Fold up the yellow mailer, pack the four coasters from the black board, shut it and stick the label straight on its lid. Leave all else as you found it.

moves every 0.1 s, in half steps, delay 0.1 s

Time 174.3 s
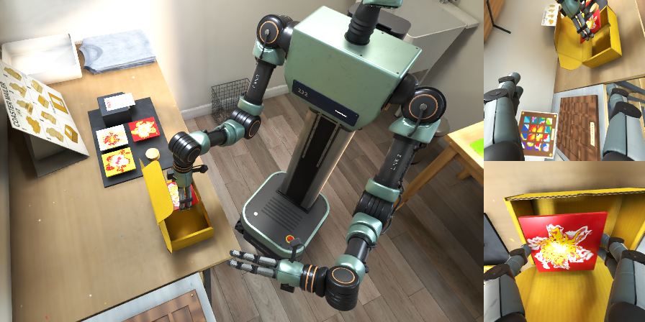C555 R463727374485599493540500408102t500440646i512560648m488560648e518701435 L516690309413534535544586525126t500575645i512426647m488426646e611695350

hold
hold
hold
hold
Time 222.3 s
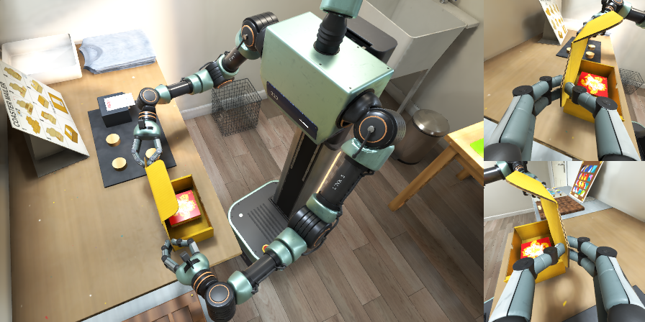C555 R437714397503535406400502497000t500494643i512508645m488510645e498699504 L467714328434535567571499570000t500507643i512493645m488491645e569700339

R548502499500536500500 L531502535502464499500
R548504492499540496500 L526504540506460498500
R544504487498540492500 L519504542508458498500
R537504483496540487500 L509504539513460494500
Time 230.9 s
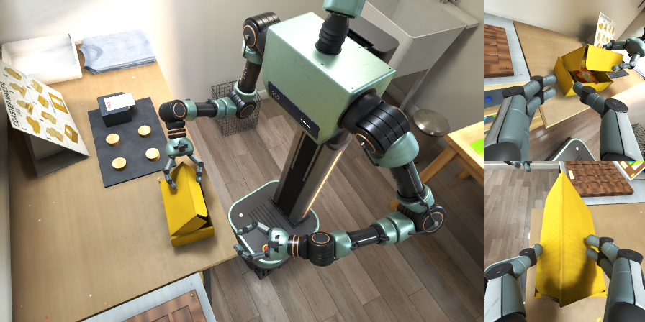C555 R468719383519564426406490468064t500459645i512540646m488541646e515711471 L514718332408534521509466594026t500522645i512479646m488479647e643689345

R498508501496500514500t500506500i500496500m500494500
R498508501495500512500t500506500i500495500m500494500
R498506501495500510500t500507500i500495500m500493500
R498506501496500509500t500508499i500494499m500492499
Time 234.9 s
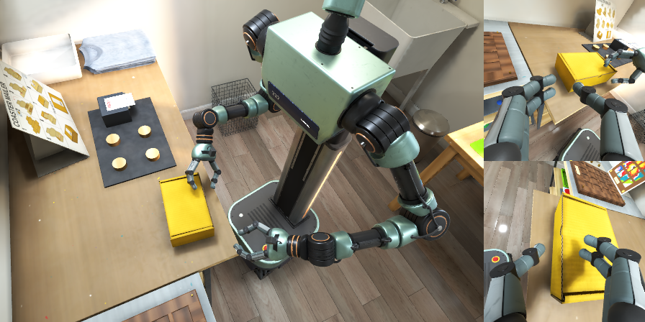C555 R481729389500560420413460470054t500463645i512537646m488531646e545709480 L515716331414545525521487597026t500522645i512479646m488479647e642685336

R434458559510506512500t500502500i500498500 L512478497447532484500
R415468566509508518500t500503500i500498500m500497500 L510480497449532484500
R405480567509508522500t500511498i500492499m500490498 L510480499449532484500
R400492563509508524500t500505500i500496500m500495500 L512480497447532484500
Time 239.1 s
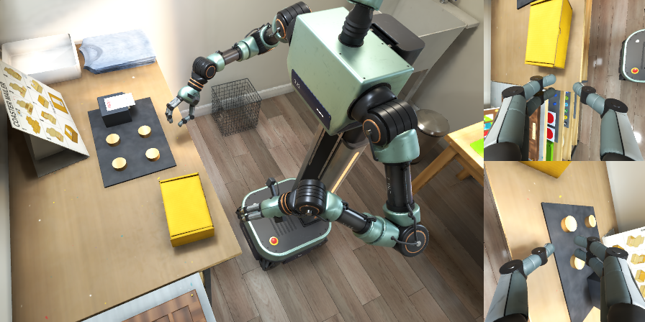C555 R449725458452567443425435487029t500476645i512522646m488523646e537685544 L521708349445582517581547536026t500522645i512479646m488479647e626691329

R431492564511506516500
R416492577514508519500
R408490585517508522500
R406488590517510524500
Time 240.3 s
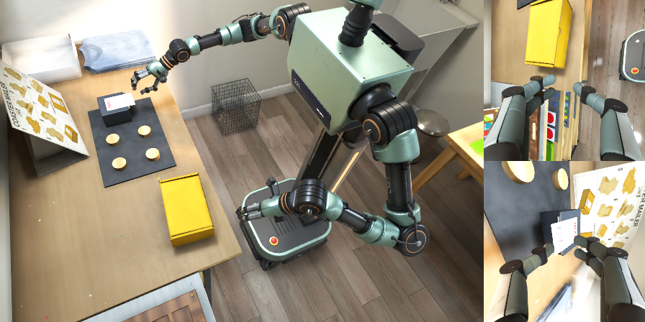C555 R407721497425557466447418477029t500476645i512522646m488523646e524676546 L521708349445582517581547536026t500522645i512479646m488479647e626691329

hold
hold
hold
R488534495
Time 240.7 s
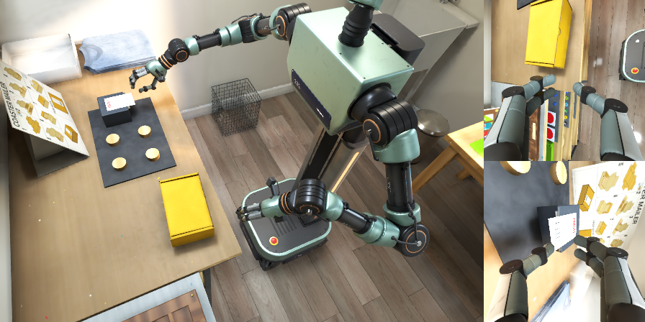C555 R406721498425557467448418477029t500476645i512522646m488523646e524677546 L521708349445582517581547536026t500522645i512479646m488479647e626691329

R474566489500502500500
R468566484t500503499i500497499m500498499
R471538486t500502500i500499500m500498500
R476516488t500503500i500498500m500498500
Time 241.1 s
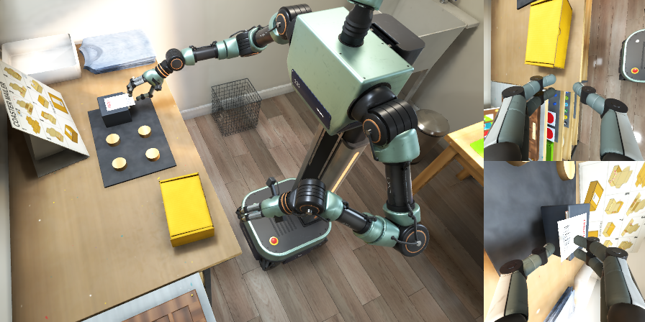C555 R399733495425557467447418477026t500478645i512521646m488521646e521688533 L521708349445582517581547536026t500522645i512479646m488479647e626691329

R480506489t500506498i500495499m500495499
R488500493t500501500i500499500m500499500
Rt500498501i500501501m500501501
Ri500503501
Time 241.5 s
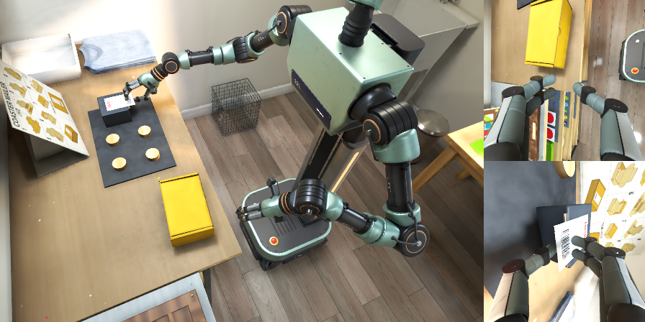C555 R397733494425557467447418477024t500479645i512520647m488520646e518690529 L521708349445582517581547536026t500522645i512479646m488479647e626691329

Rt500498501i500501501
Rt500503499i500497499m500497499
Rt500503500i500496500m500496500
Ri500498499m500498499
Rt500506499i500495499m500495499
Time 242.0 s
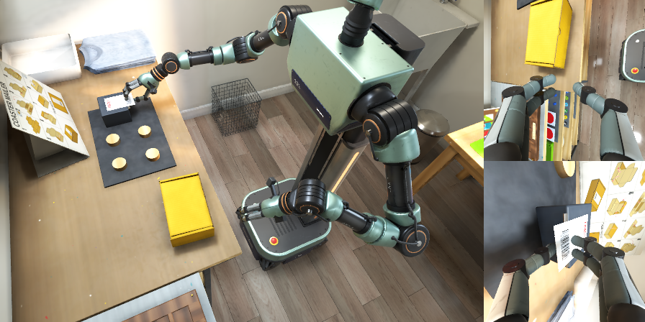C555 R397733494425557467447418477020t500481645i512518646m488518646e518690529 L521708349445582517581547536026t500522645i512479646m488479647e626691329

Rt500501500i500499500m500499500
Rt500504498i500496499m500496499
Rt500499501i500500501m500500501
Rt500502500i500499500m500499500
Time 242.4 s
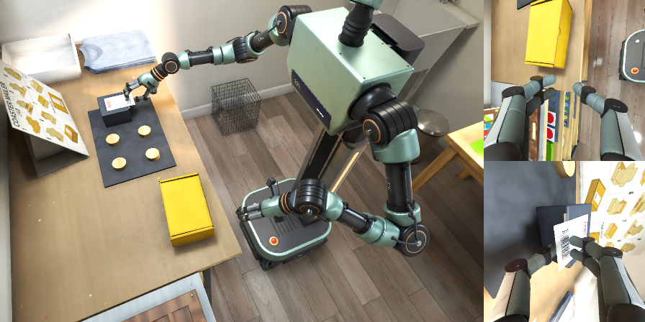C555 R397733494425557467447418477013t500484644i512515646m488515646e518690529 L521708349445582517581547536026t500522645i512479646m488479647e626691329

Rt500500501i500499501m500499501
Rt500502499i500498499m500498499
Rt500506498i500494498m500494498
Rt500501500i500499500m500499500
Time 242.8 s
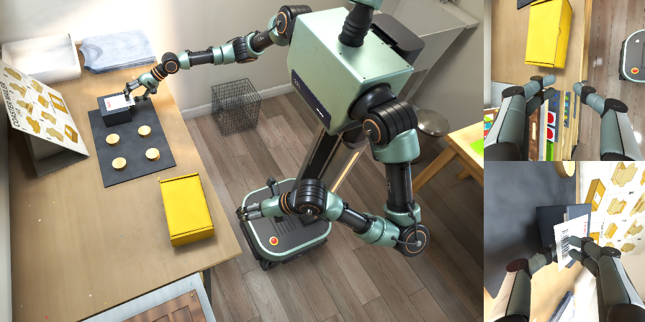C555 R397733494425557467447418477010t500486644i512513646m488513645e518690529 L521708349445582517581547536026t500522645i512479646m488479647e626691329

Rt500504499i500497499m500497499
Rt500499502i500500502m500500502
Rt500499501i500500501m500501501
Rt500504499i500497499m500497499
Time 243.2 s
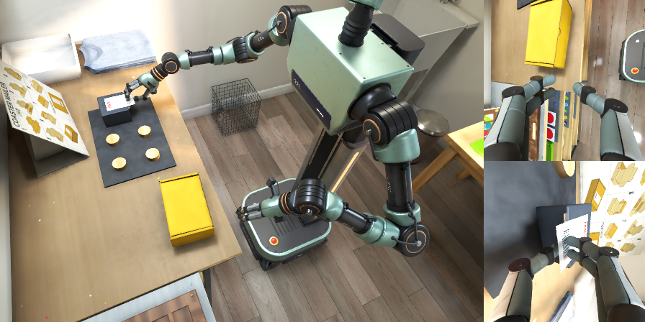C555 R397733494425557467447418477007t500488645i512512647m488512646e518690529 L521708349445582517581547536026t500522645i512479646m488479647e626691329

Rt500501500i500499500m500499500
Rt500504499i500496499m500496499
Rt500502501i500497501m500497501
Ri500496501m500497501
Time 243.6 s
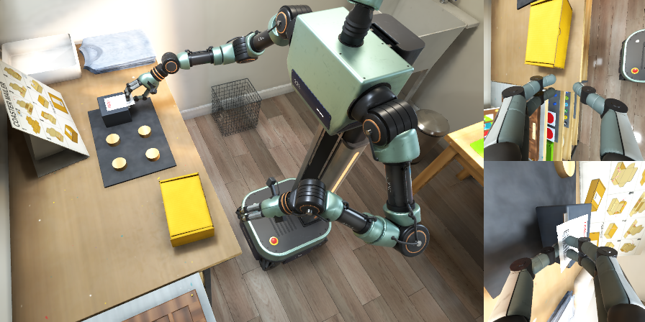C555 R397733494425557467447418477002t500490644i512509646m488510646e518690529 L521708349445582517581547536026t500522645i512479646m488479647e626691329

Rt500503501i500501500m500502500
Rt500502499i500498499m500498499
Rt500507496i500494496m500494497
Rt500510494i500489495m500490496
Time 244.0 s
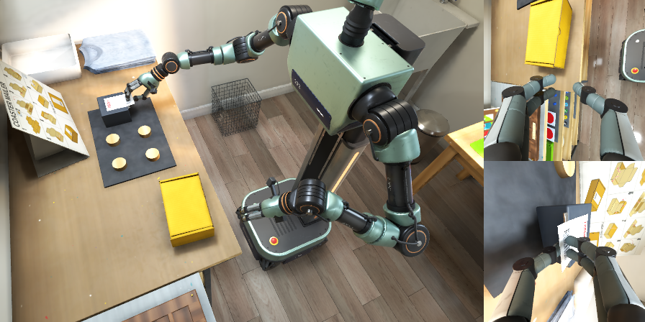C555 R397733494425557467447418477001t500492645i512509647m488509646e518690529 L521708349445582517581547536026t500522645i512479646m488479647e626691329

hold
hold
hold
R504478501
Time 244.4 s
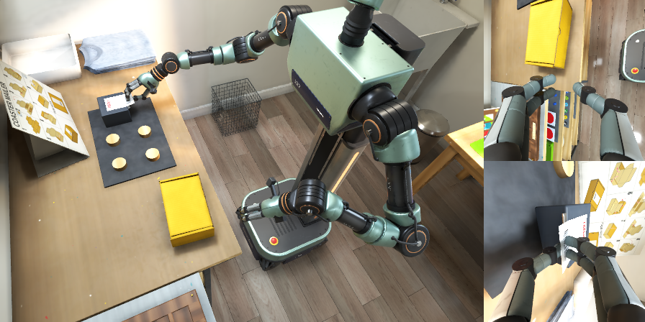C555 R397733493425557467448418477000t500493644i512508646m488508646e518690529 L521708349445582517581547536026t500522645i512479646m488479647e626691329

R504454501
R505432503m500492497
R505420503
R507418502t500507497i500493497
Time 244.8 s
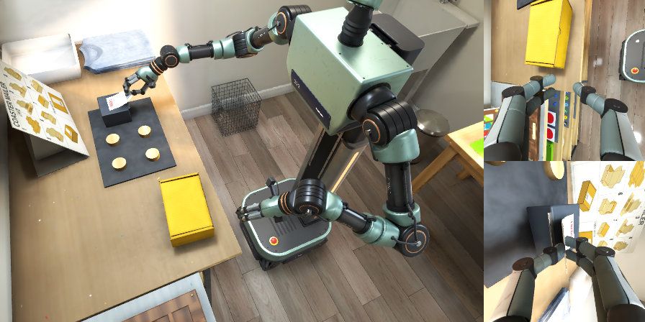C555 R397719494425557467447418478000t500494643i512506645m488507646e518685535 L521708349445582517581547536026t500522645i512479646m488479647e626691329

R507414502
R509414504
R512420505
R511446503
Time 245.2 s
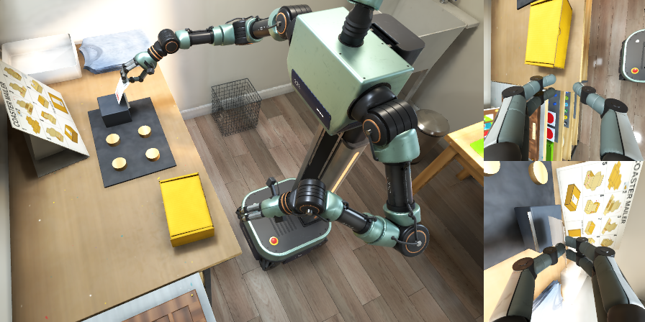C555 R399705495425557467447418477000t500494643i512506645m488507646e517674543 L521708349445582517581547536026t500522645i512479646m488479647e626691329

hold
R502496499
hold
hold
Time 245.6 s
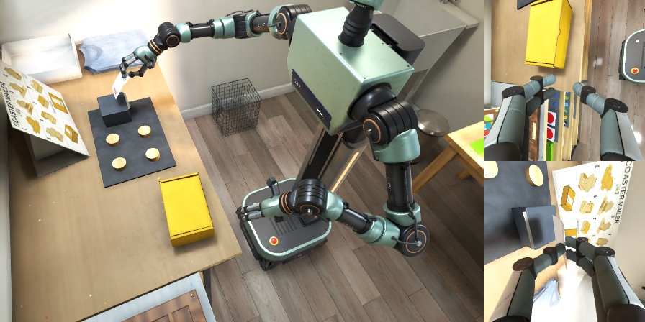C555 R399702495425557467447418477000t500494643i512506645m488507646e516672545 L521708349445582517581547536026t500522645i512479646m488479647e626691329

B499502506
B498505517
B497508530
B496511541
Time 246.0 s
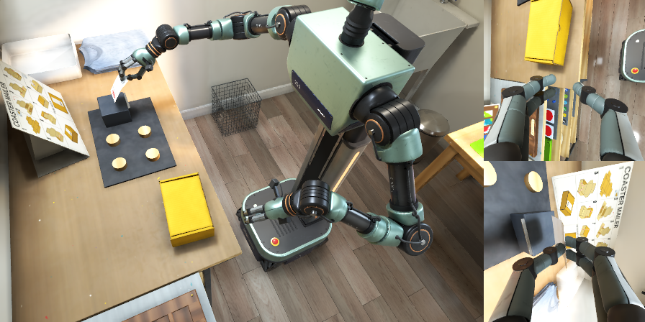C555 R398702482427557463449418474000t500494643i512506645m488507646e513672540 L528708343444582513579547540026t500522645i512479646m488479647e632691329

B494514553
B493517562
B492519569
B492521577
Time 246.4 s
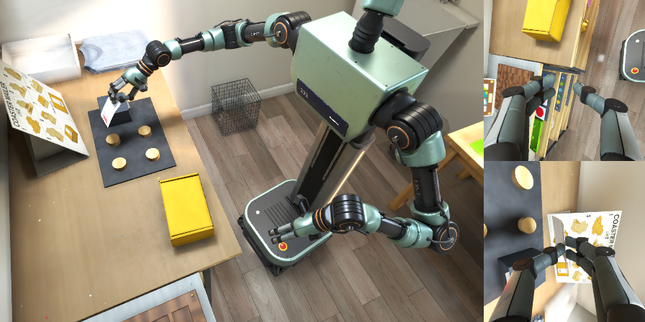C555 R398702446434557452453418467000t500494643i512506645m488507646e502672520 L549708330443582505571547552026t500522645i512479646m488479647e656691332

B491521579
R504496501 B491521581
B490521583
B491521580
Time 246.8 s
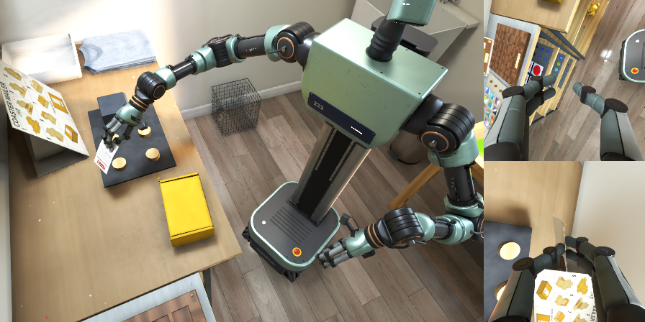C555 R409702395446557438462418457000t500494643i512506645m488507646e493672491 L582708316443582492557547567026t500522645i512479646m488479647e686691343

B491520575
B493518567
Rm500492496 B493516560
B495514551
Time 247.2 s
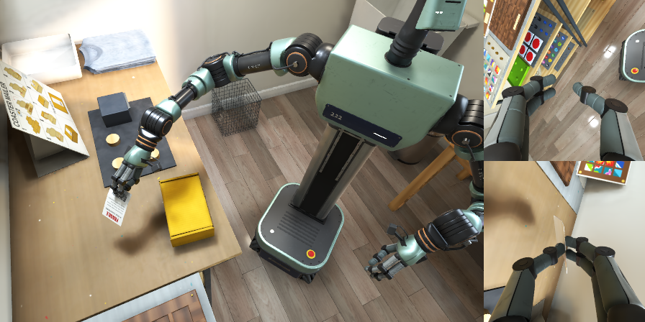C555 R428702354460557429472418450000t500494643i512506645m488507646e491672465 L613708311446582480543547577026t500522645i512479646m488479647e709691358

B496510539
B497507526
B498504514
hold
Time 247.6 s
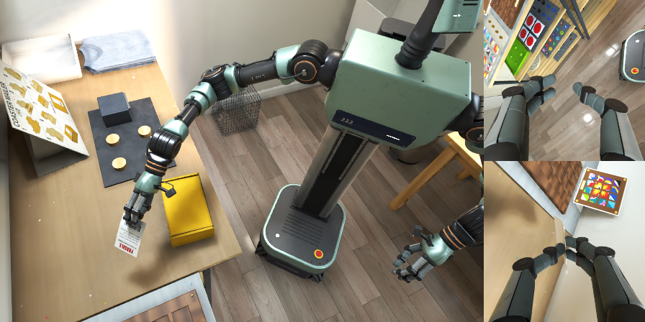C555 R439702338466557426476418448000t500494643i512507645m488506645e492672453 L627708311448582476536547581026t500522645i512479646m488479647e718691366

hold
hold
hold
hold
